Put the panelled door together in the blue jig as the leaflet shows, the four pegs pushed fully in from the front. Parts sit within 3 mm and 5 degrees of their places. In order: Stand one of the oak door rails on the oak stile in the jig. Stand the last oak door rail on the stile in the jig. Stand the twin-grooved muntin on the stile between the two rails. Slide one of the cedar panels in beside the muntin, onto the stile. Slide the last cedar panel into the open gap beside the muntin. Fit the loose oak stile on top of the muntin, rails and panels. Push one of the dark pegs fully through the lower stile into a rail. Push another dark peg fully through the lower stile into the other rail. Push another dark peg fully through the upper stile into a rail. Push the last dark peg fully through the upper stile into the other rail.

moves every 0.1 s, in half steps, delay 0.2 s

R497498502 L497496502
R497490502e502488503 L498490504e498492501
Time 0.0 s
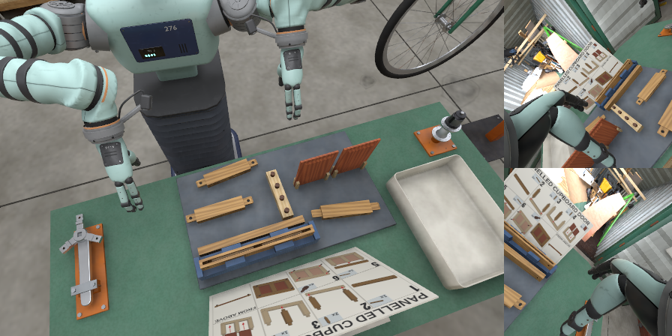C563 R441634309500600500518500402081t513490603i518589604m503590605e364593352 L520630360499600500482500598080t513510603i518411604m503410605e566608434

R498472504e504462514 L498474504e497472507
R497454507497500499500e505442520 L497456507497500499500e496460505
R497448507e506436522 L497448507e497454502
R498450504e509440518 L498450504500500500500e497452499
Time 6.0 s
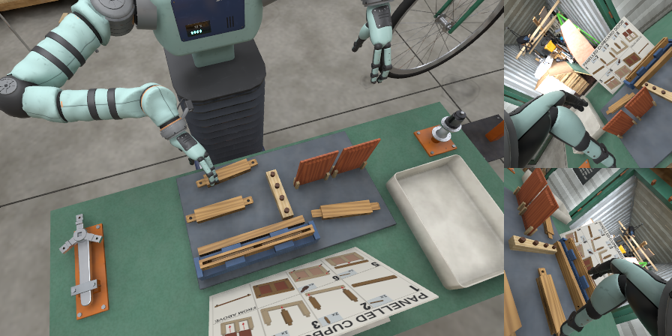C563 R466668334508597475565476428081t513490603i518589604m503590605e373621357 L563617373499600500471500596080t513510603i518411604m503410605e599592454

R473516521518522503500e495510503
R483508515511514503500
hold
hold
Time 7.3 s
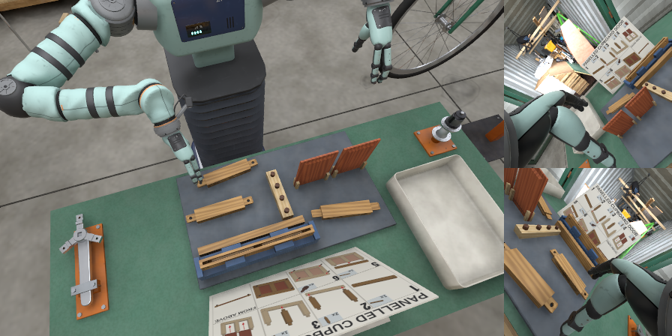C563 R458674341503600494547493412081t513490603i518589604m503590605e371623358 L563617373499600500471500596080t513510603i518411604m503410605e599593454

R524520513503502501500t500507501i500493501m500493500
R544538518504504502500t500511501i500488501m500488500
R561552524504508502500t500514501i500486501m500488500
R569556526504508502500t500513500i500488500m500488500
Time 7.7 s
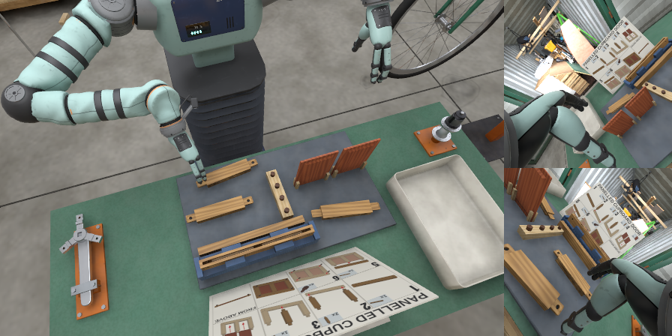C563 R462678343503600496546495411079t513493604i518584605m503585605e374625357 L563617373499600500471500596080t513510603i518411604m503410605e599593454

R566554528504506502500t500506500i500499500m500496500
R550542524503506501500t500511500i500493500m500495500
R531526516503504501500t500503500i500498500m500498500
R512512509t500503500i500496500m500495500
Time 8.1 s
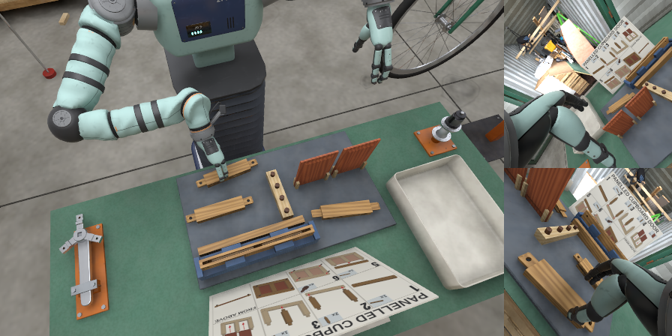C563 R476690348500600499541499409055t513506604i518573606m503574605e392639352 L563617373499600500471500596080t513510603i518411604m503410605e599593454

R502502503t500507500i500496500m500497500
Rt501522496i500487498m500493499
Rt500503500i500498500m500498500
Rt500493500i500503500
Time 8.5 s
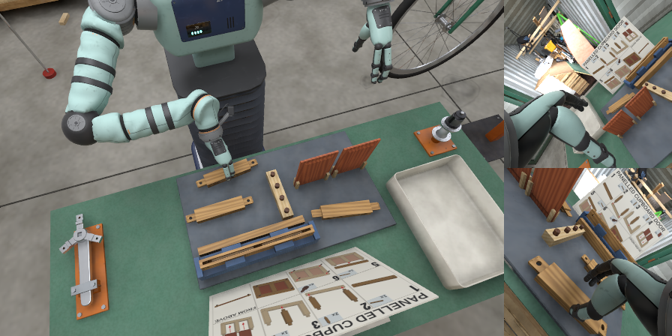C563 R479693349500600500539500408042t513514605i518568606m504569605e398643352 L563617373499600500471500596080t513510603i518411604m503410605e599593454

hold
hold
hold
R498508501
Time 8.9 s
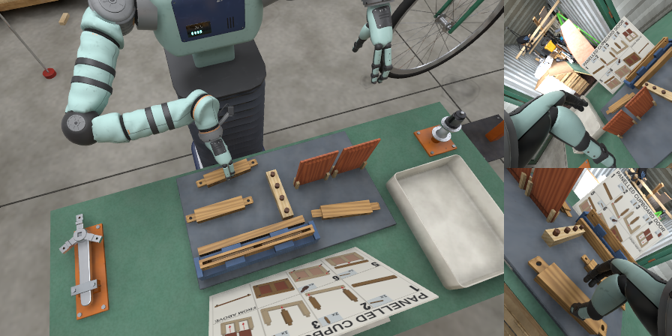C563 R479693349500600500539500408043t513512604i518567605m504568605e397643352 L563617373499600500471500596080t513510603i518411604m503410605e599593454

R498520501
R498528501
R497532499
R498526501
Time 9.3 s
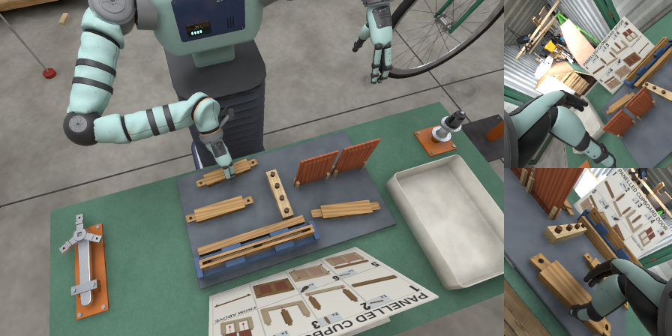C563 R479697349500600500539500408045t513511604i518568605m504568605e397644353 L563617373499600500471500596080t513510603i518411604m503410605e599593454

R498514501e501502502
hold
hold
hold
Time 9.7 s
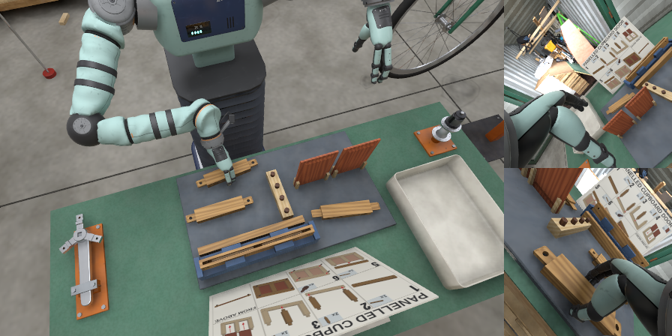C563 R479702349500600500539500408045t513511604i518568605m504568605e398647354 L563617373499600500471500596080t513510603i518411604m503410605e599592454

Rt500506500i500495500m500495500
hold
Ri500495500m500495500
Rt500499500i500495500m500495500
Ri500495500m500499500
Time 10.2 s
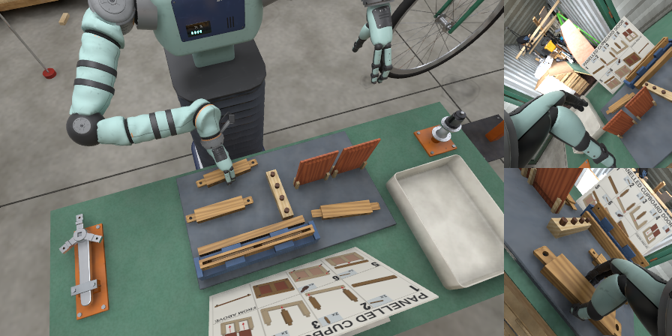C563 R479702349500600500539500408038t513514604i518565605m504564605e397647354 L563617373499600500471500596080t513510603i518411604m503410605e599592454

Rt500504500i500498500
Rt501514498i500495499m500498499
Rt501522495i500491497m500495498
R498494501i500489497m500494498
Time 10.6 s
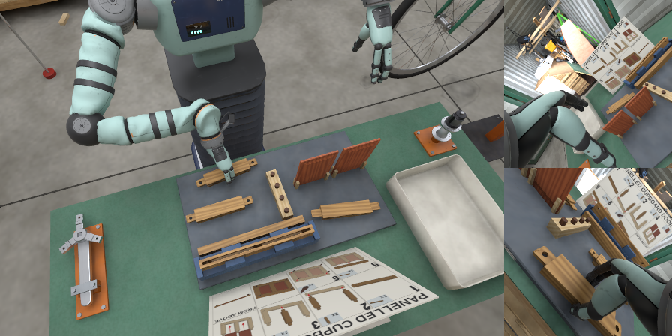C563 R479702349500600500539500408036t513513605i518561606m504562605e397647354 L563617373499600500471500596080t513510603i518411604m503410605e599592454

R498486501t501520495i499487497m500492498
R498474501
R498464501
R498464501
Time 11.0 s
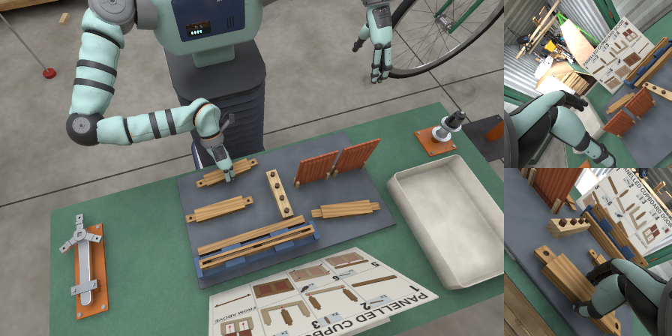C563 R479701349500600500539500408032t513517604i518561605m503562605e397646354 L563617373499600500471500596080t513510603i518411604m503410605e599592454

R497470502
R498480501
R498490501
hold
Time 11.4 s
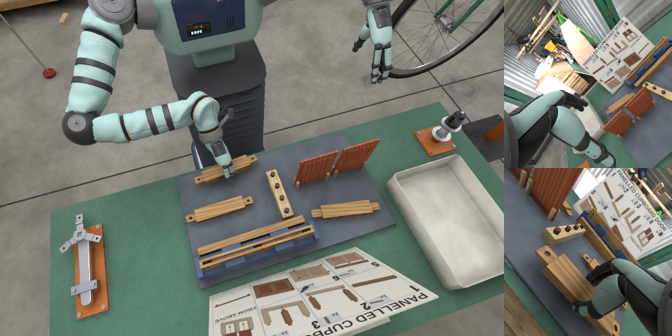C563 R479694349500600500539500408031t513517604i517561605m503561605e397643353 L563617373499600500471500596080t513510603i518411604m503410605e599592454

hold
R496492498495496503500
R495486491490494504500
R493480481484490508500
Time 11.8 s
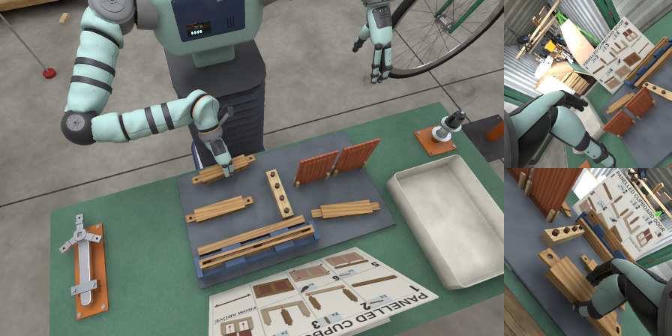C563 R479693349500600500539500408031t513517604i517561605m503561605e397642352 L563617373499600500471500596080t513510603i518411604m503410605e599592454

R491474473478484511500
R487468468475482513500
R486468466472480512500
R486468466472480512500
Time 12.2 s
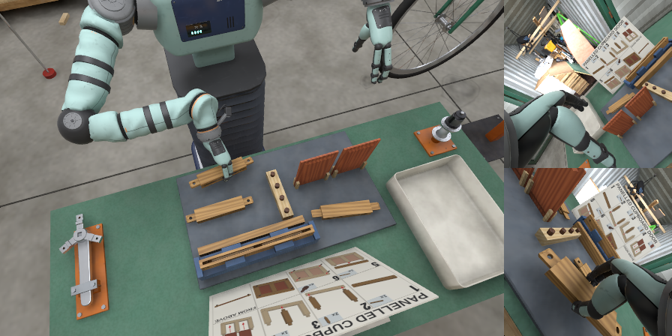C563 R478689344495599488547492412031t513517604i517561605m503561605e397639351 L563617373499600500471500596080t513510603i518411604m503410605e599592454

R485468467473480514500e489466493
R486468469473480514500e487466494
R486470466472482512500e485470498
R486470466472482512500
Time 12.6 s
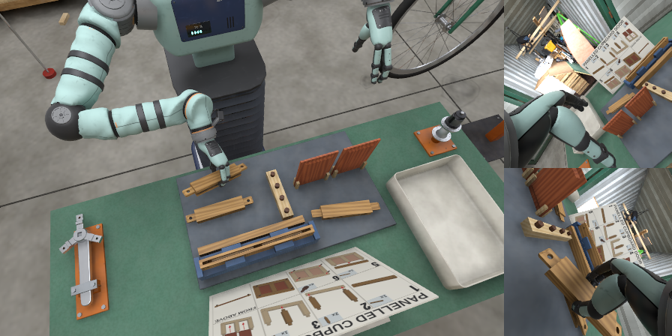C563 R475683336488594467561481424031t513517604i517561605m503561605e394633350 L563617373499600500471500596080t513510603i518411604m503410605e599592454

R486468466473480514500
R485470467473480514500
R484468465472480512500
R485470467472480512500
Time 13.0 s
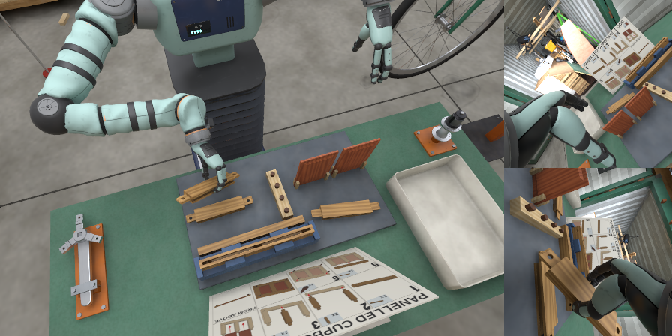C563 R472676327485583446574473439031t513517604i517561605m503561605e390626350 L563617373499600500471500596080t513510603i518411604m503410605e599592454

R485470467472482512500
R485470464472482512500
R485470464473480514500
R485470467473480514500
